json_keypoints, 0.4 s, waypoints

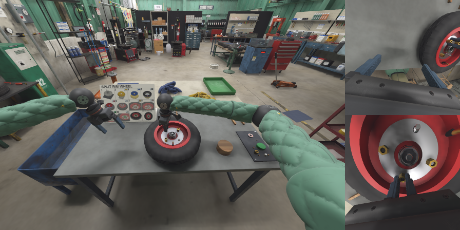R 672 16 883, 0 0 -100, -95 31 0, 16. L 603 303 968, 0 -34 -94, -6 -94 34, 110. Base. Camera 149 1 1427, 77 -4 -63, -5 -100 0
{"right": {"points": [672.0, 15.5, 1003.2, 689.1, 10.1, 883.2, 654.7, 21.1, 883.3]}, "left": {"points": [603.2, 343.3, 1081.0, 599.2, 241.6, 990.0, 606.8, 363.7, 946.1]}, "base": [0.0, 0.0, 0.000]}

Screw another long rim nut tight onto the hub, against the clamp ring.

{"right": {"points": [672.3, 14.3, 1004.2, 675.2, 4.8, 884.2, 669.3, 24.0, 884.2]}, "left": {"points": [603.6, 343.2, 1080.7, 599.7, 241.6, 989.6, 607.2, 363.8, 945.9]}, "base": [0.2, 0.7, 0.000]}
